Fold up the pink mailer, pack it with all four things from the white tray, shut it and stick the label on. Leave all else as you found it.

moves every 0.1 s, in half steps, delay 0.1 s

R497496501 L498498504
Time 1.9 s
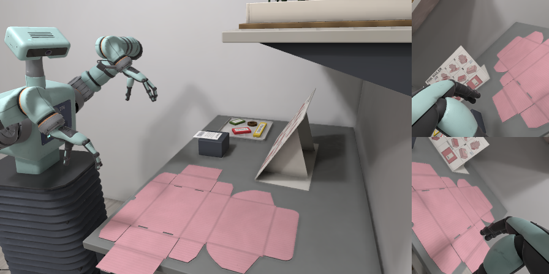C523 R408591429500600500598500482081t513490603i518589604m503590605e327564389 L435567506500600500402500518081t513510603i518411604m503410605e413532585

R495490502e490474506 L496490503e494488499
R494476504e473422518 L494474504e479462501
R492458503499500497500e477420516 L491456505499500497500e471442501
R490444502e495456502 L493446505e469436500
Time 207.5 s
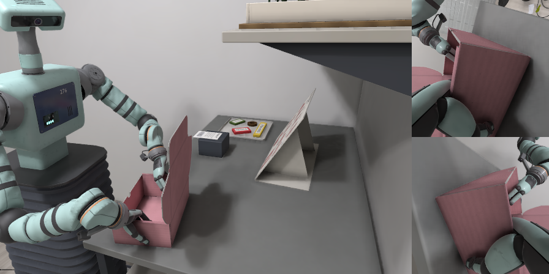C523 R453638406550586490516502599004t514528604i519544605m504545605e365624405 L462637464552585494510501599013t513472602i517446603m503446603e427611559

Lt503474488i500516495m500508498
Lt504472485i499516494m500508497
Lt504471485
L501512498t504470484i500516494m500508497
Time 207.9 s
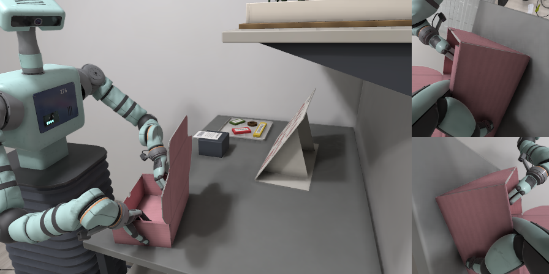C523 R453638406550586490516502599004t514528604i519544605m504545605e365623405 L463637464552585495510501600007t513470602i517451603m503450603e427611559

L501516498t505469483i501515494m500507498
L501520498i500517492m501508497
L501524498t506469482m501509496
Lt506467481i497517491
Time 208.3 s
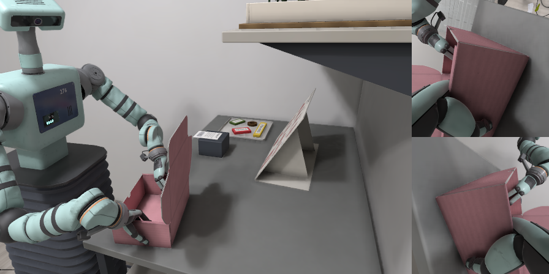C523 R453638406550586490516502599004t514528604i519544605m504545605e365623405 L463637464552585495509500600003t512469602i519454603m504452603e427611558

L503524499
hold
hold
hold
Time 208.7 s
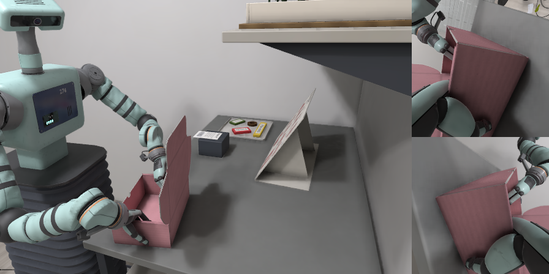C523 R453638406550586490516502599004t514528604i519544605m504545605e365623405 L462638464551586495509500600003t511469602i518454603m504453603e427611558

L503528499t506473486i499514493m500506497
L503532499t505479491i499509496m500504498
Lt504486495i499505498m500501499
Lt504489497i500503499m500501500
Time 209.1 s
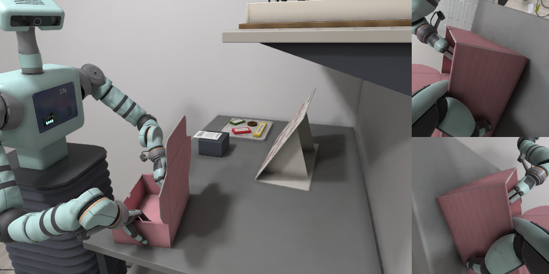C523 R453638406550586490516502599004t514528604i519544605m504544605e365623405 L462638464552586495509500600003t510469602i517454603m504452603e427611558

Lt504491498i500501500m500500501
Lt504493499m500499501
Lt504491498
L504530500t506483494i500507497m500503498
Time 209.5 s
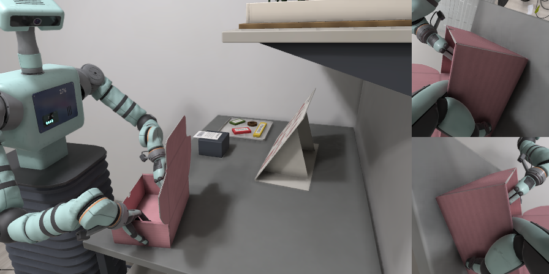C523 R452638406550586490516502599004t514528604i519544605m504544605e365624405 L462638464550586495509500600006t509471603i517453603m504451604e427611558

Lt506478492i500510496m500505498
R504500497500500500500 L504500497500500500500t507478491i500510496m500505498
hold
R503502499 L504504497t506479491i500511495
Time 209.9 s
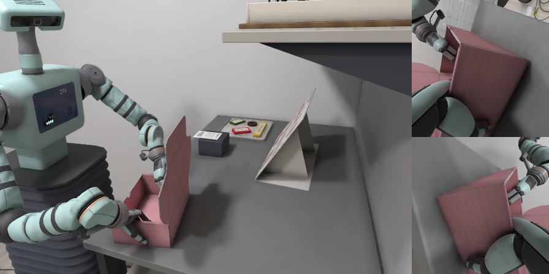C523 R453638406549586489517503599004t514528604i519544605m504545605e365624404 L462638464549587497508499600004t509469603i517453604m504452604e428611557

Lm500506497
hold
Lt505483493i499510496m500505498
L499506502t502493497i499504498m500502499
Rt504525488i498489495 L499508502497502496500t500501500i500499500m500499500
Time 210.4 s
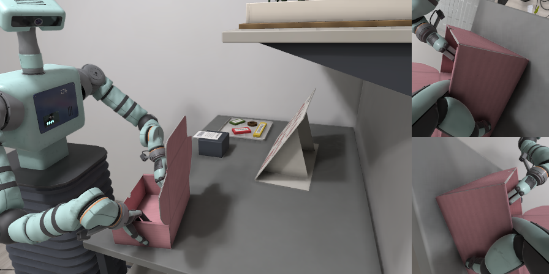C523 R453638405550586489517503599004t514528604i519544605m504545605e365623404 L463638464550587496508499600004t509469603i518453604m503451604e428611558

L501510503m500499500
L500510504497504496500t500501500i501498500m500498500
Lt501501500i500497500m500497500
L502510505t501504500i500495500m500495500
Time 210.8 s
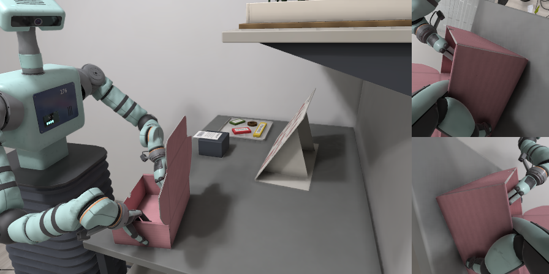C523 R453638406550586489517503599004t514528604i518544605m504545605e365623404 L463638464551586495509500600008t509471603i518451604m503450604e428611558

Lt503508501i500493501m500493501
Lt503508502
Lt503501502m500500501
Rt504523490m500493497 Lt502495501i500502501m500504501
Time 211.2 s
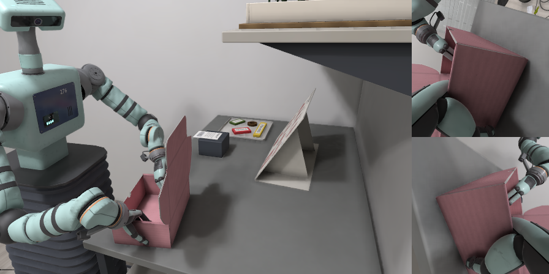C523 R453638406549586489517503599004t514528604i518545605m504545605e365623404 L463638464550586495510500600022t511478604i518445604m503443605e428611558

Ri498490496 L501508503497504496500t501493500m500505500
Rt503522491 L501508503497506496500t500494500i500504501m500506500
Ri499490496 L501508503497506496500t500495500i500505500m500506500
Rm500493497 L501506503t500500499i500506500m500505500
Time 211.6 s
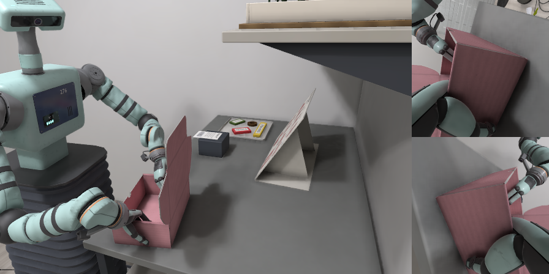C523 R453638406549586489517503599004t514528604i517545605m504545605e365623404 L462638464550586494511500599013t513473605i518446606m503448605e428610559

Rm500494497 L501506503498506495500t500500499i500507500m500506500
Li500506500m500506500
R502500501 L501504503497506496500i500507499m500501499
R500492500 L501496503t500492498i499504498m500502498
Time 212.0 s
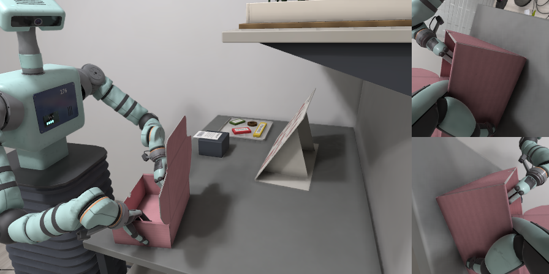C523 R453638406549586489517503599004t513528604i517545605m504545605e365623404 L462638463550586493514500599008t513475604i518453606m503454606e429610559

R499480502 L502484505t501484495i499508496m500504497
R490478515503502499500 L498482517497504496500t502478492i499511494m501506497
R479484534503506499500 L494486531496508498500
R474488545501508498500t503521491 L493490541498510499500i499512495m501507497
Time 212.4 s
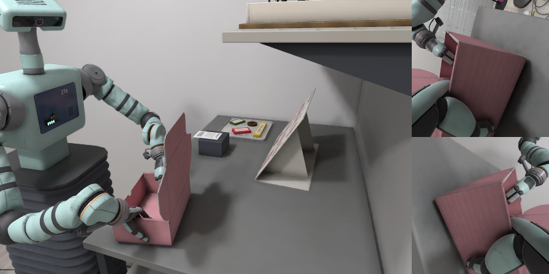C523 R453636407549586489517502598004t513529604i517545605m504545605e364623404 L463636465551586492516500599005t513472604i518455605m503455605e429609561

R474490545503508499500 L493492541498512499500m500507497
R483494530504506502500e490510522 L498494528
R495496511 L499496511
R499498502
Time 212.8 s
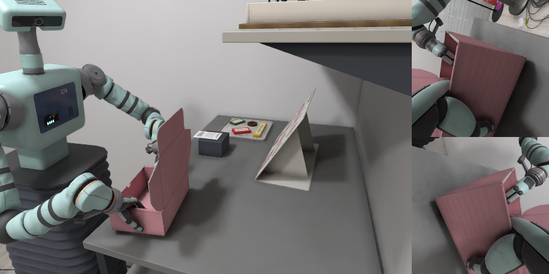C523 R448634415549586486524503597004t513529604i517545605m504545605e360627408 L462635472550585488523500597004t513472604i519455605m504455605e429606569

R498498499503498499500
hold
hold
hold
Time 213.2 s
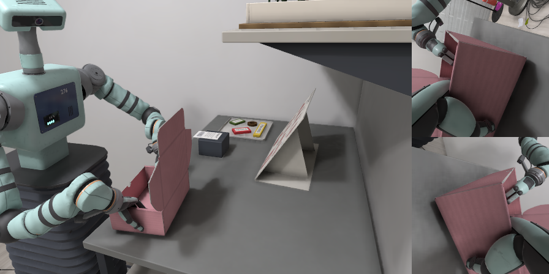C523 R448635415549586486524502597004t513528604i517545605m504545605e360627409 L462635472550586488523500597004t513472604i519455605m504455605e429606569

B501505499
B504516496
B507529492
B509541489
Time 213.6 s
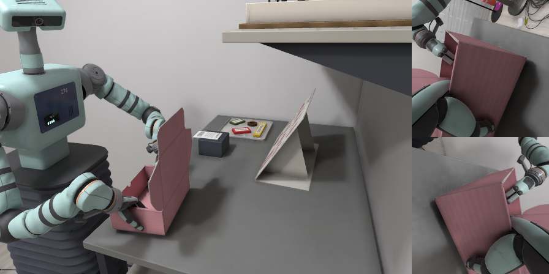C523 R448635416549586486524502597004t513528604i517545605m504545605e361627412 L463635473551586488523500597004t513472604i519455605m504455605e431606571

B511550487
B513556485
B514559484
B514559485
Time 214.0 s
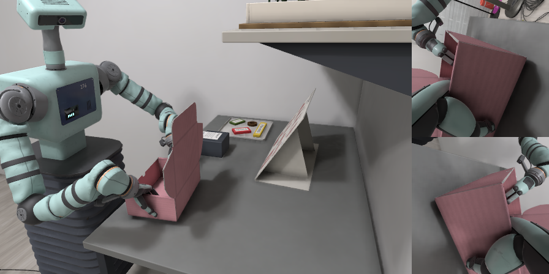C523 R456634433548586484528502596004t513528604i517545605m504545605e368627430 L473635489550586486527500596004t513472604i519455605m504455605e444606587

B513556486
B512549487
B509539489
B506528493
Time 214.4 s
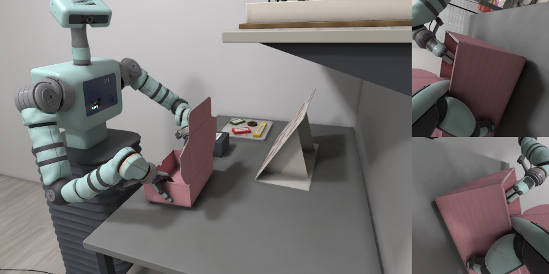C523 R466634450547586481532503595004t513528604i517545605m504545605e378627451 L485635505549586483531501595004t513472604i519455605m504455605e461606604

B503515496
hold
hold
hold
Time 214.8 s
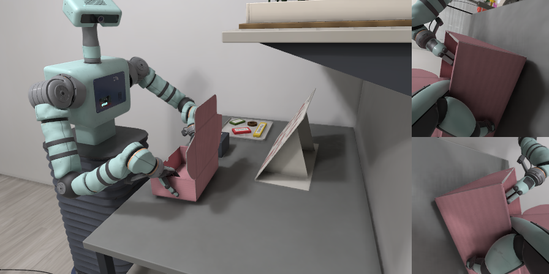C523 R469634455547586481534503594004t513528604i517545605m504545605e380627457 L489635510549586483533501595004t513472604i519455605m504455605e466606609

hold
hold
hold
hold
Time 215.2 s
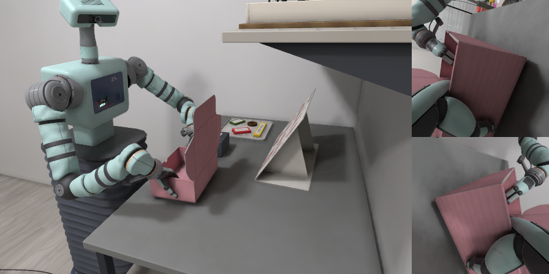C523 R469635454547586481534502594004t513528604i517545605m504545605e380627457 L489635509549586483533500595004t513472604i519455605m504455605e466606609

hold
hold
hold
R499504502500500500500 L499504502500500500500
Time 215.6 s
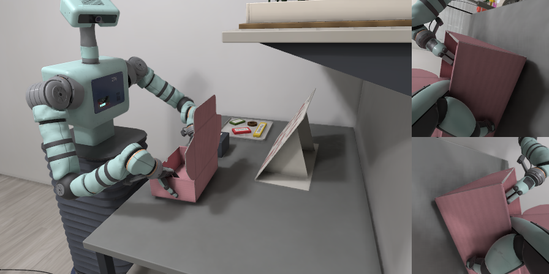C523 R469635454547586481534502594004t513528604i517545605m504545605e380627457 L489635509549586483533500595004t513472604i519455605m504455605e466606609

R499512502 L499510502
R497514501 L499510502
R497512501 L497508501
L497504501
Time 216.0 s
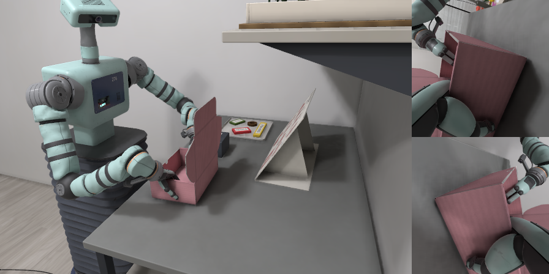C523 R469637454547586480534503594004t513529604i517545605m504545605e380627458 L489637509549586484532500595004t513472604i519455605m504455605e466607609

hold
hold
R500498500t502520491i500491496m500493496
hold
Rt501511496i499495498m500496498 Lt500489497i499506498m500503499
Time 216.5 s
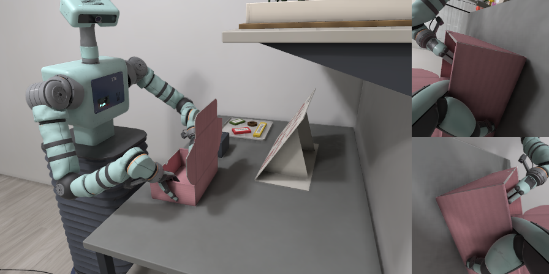C523 R469638454546586481534503594004t513528604i518545605m503545605e380627459 L489638509548586484532500595004t513472604i519456605m504455605e465607609

Rt500500501i499500500m501500500 Lt500501500i500501500m500501500
Rt500499500i499501500m500501500 Li500499500m500499500
Rt500499500i500502500m500502500 L499500502t500501500i500498500m500498500
Rt500499499i500502500m500502500 Lt500501500m500497500
Rt500498500i500503500m500503500 Lt500502500i500497500m500497500
Rt500492500i500510500m500510500 Lt500508500i500489500m500490500
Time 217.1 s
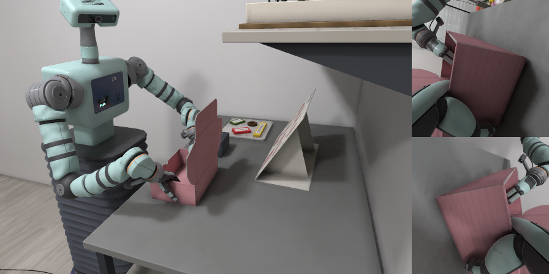C523 R469638454546586481534503594010t513526604i517548606m504548605e380627459 L489638509548586484532500595010t513475605i519453606m504452606e465607609

Ri500510500m500510500 Li500489500m500489500
Rt500496500 Lt500504500
Lt500499500i499496500
Rt500501500
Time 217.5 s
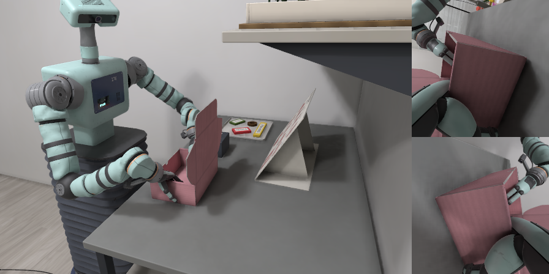C523 R469638454547586481534503594026t513519604i517558605m503558605e380627459 L489638509548586484532500595027t513482605i519442606m504442606e465607609

hold
L499502502
R497500501 L499506502
hold
R500500500
L501506503
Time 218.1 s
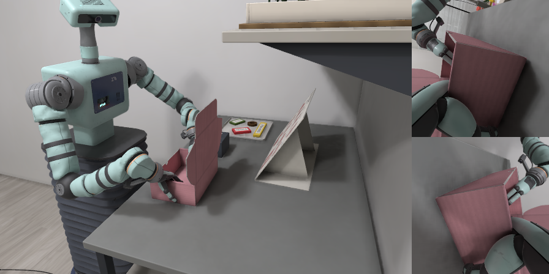C523 R468638455546586481534503594026t513520604i517558606m503558605e380627459 L488638509548586484532500595026t513480605i518441606m504441606e465607609

hold
hold
R503454499504498506500
R506408496509498513500e542460431
R508392497510500516500e551446422
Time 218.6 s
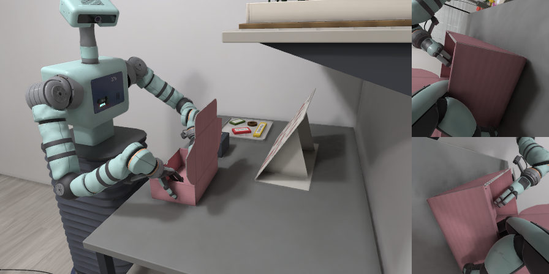C523 R469631454543588483534502594026t513520604i517558606m503558605e382626456 L488638509548586484532500595026t513480605i518441606m504441606e465607609

R507396499511502514500e544440426
R504414506514514507500e526458455
R500434513518526500500e511484486
R501444516518530495500e505498498
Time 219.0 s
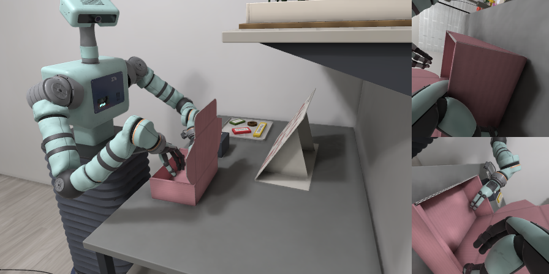C523 R470612455535593488541496591026t513520604i517558606m503558605e390615441 L488638509548586483532500595026t513480605i518441606m504441606e465607609

R501446516518532495500e507498499
R501444516518532495500e507496499
R501444516518532495500e510494498
R501444516518532495500e512492497
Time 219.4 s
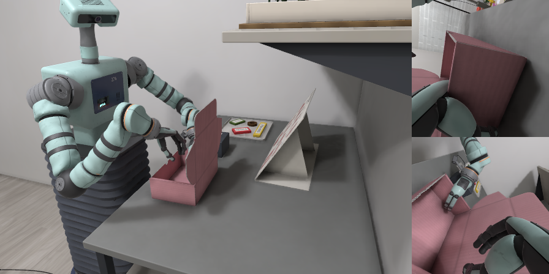C523 R470600458536593492561483577026t513520604i517558606m503558605e392614440 L488638509548586483532500595026t513480605i518441606m504441606e465607609

R501446516518532495500e515490496
R501446516517532497500e517488497
R503444517517532497500
R504444515518532495500
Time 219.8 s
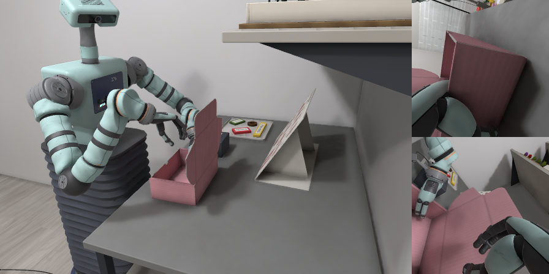C523 R471588462537593496577472557026t513520604i517558606m503558605e395611439 L488638509548586483532500595026t513480605i518441606m504441606e465607609

R504446515518532495500
R506446516518532495500e531476495
R508446515518532495500e537474498
R511446514518532495500e538468494
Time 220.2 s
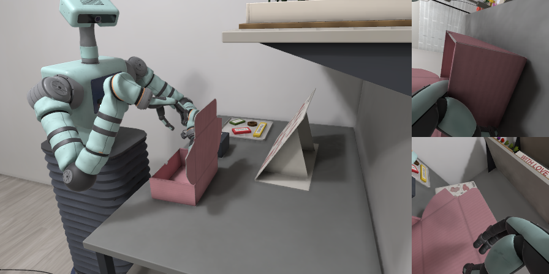C523 R472576465539592499588463532026t513520604i517558606m503558605e400606437 L488638509548586483532500595026t513480605i518441606m504441606e465607609

R514446513517532497500e538462494
R519448511517532497500
R525452512518532495500
R534462508518532495500
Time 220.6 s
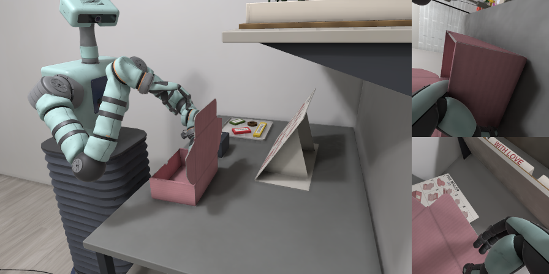C523 R476565467541591501591459504026t513520604i517558606m503558605e409598436 L488638509548586483532500595026t513480605i518441606m504441606e465607609

R544474501518532495500
R549488495518532495500
R549500495515530496500
R538518500508520497500
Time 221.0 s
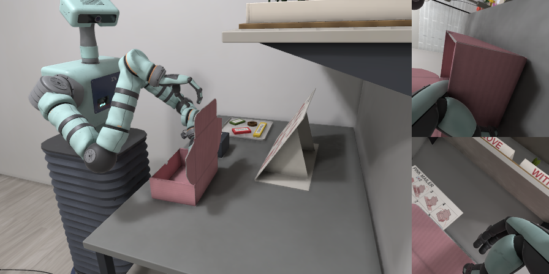C523 R486561467544590503588458476026t513520604i517558606m503558605e417592440 L488638509548586483532500595026t513480605i518441606m504441606e465607609

R523532507
R517538510
R514536511
R508522506
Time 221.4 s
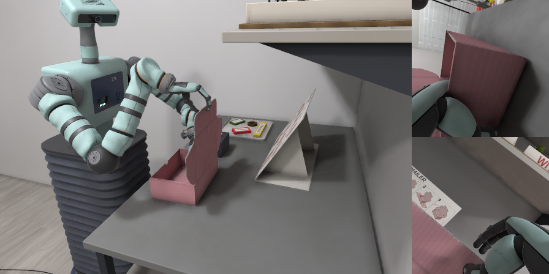C523 R492568469545589503586458470026t513520604i517558606m503558605e417596443 L488638509548586483532500595026t513480605i518441606m504441606e465607609

hold
hold
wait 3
R498498499
hold
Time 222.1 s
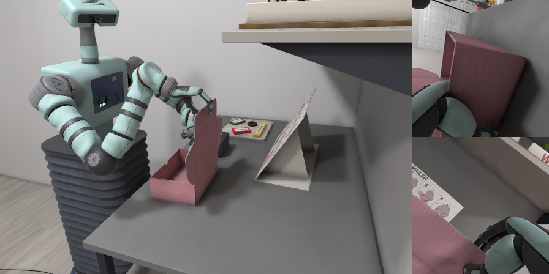C523 R493570469545589503586458471026t513520604i517558606m503558605e416597443 L488638509548586483532500595026t513480605i518441606m504441606e465607609

hold
R499498502
hold
Rt500502500i500496500m500497500
Rt500504500i500494500m500495500
Ri500494500m500495500
Rt500504500i500494500m500495500
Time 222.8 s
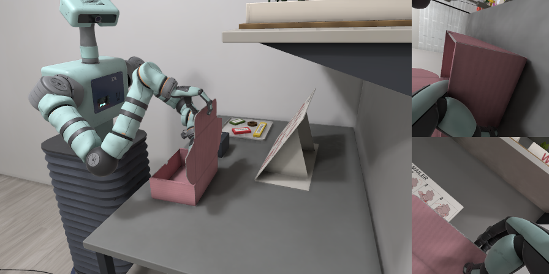C523 R493570469545589503586458471021t513522604i517555606m504556605e416597443 L488638509548586483532500595026t513480605i518441606m504441606e465607609

Rt500503500i500494500m500495500
Rt500503501i500494500m500495500
Rt500503501i500494500m500495500
Rt500504500i500494500m500495500
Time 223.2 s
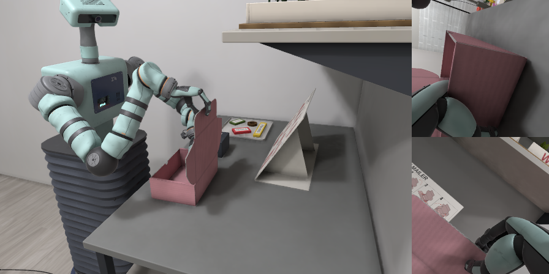C523 R493570469545589503586458471011t513526604i517548606m504550605e416597443 L488638509548586483532500595026t513480605i518441606m504441606e465607609

Rt500506500m500494500
Rt500504499m500497499
Rt501517494i499488495m500496497
Rt503531484i498478488m501493494
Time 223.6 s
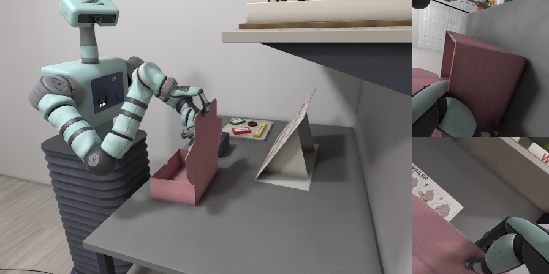C523 R492570469545589503586458471004t513528605i518545606m504544605e416597443 L488638509548586483532500595026t513480605i518441606m504441606e465607609

Rt505539475i497472482m501490493
Ri497475484
Rm501490494
Rt505536477i497474484
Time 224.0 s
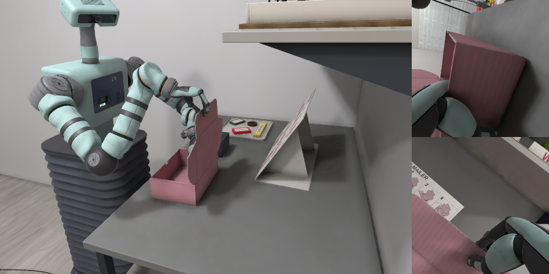C523 R493571469545590503586458470000t513532604i518542605m502542603e416597443 L488638509548586483532500595026t513480605i518441606m504441606e465607609

R496496500500500496500
R488498503495500482500
R477500507490500471500
R472500508486500464500
